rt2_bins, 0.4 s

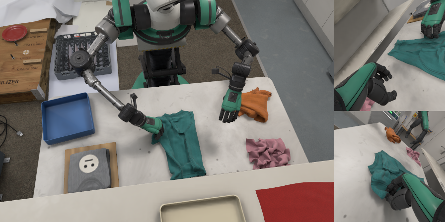R 596 -132 17, 1 1 -100, 16 99 1, 0, tips 16 45 121, 22 57 125, 4 55 124, -12 53 122, -28 55 109. L 617 182 121, 0 1 -100, -88 47 0, 36, tips 15 -22 124, 21 -72 126, 4 -72 126, -13 -72 122, -28 -74 110. Base. Camera 1155 -194 1093, -52 11 -85, 18 98 2

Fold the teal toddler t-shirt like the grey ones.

0 128 128 133 129 128 128 255 128 129 128 128 127 127 128 127 128 128 127 128 129 127 128 128 128 128 128 128 128 160 128 128 128 128 128 128 128 128 128 128 128 128 128 128 128 128 128 128
